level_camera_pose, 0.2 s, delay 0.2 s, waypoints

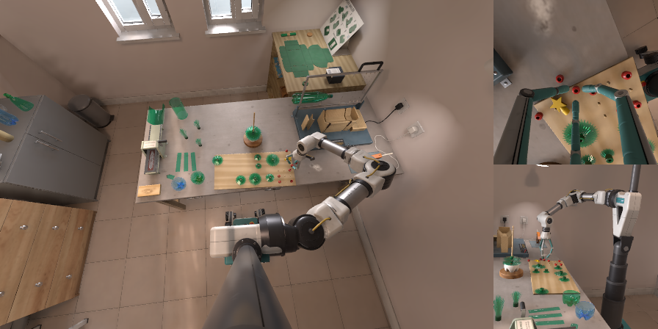R 326 1110 446, 0 100 0, -81 0 -58, 31, tips 0 -22 200, 19 11 200, -19 11 200. Base. Camera 1155, -1 93 37, 100 1 0
R582778362500600500419500442031t500500500i500500500m500500500 B500500500

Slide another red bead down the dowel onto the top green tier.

R582783362500600500419500441031
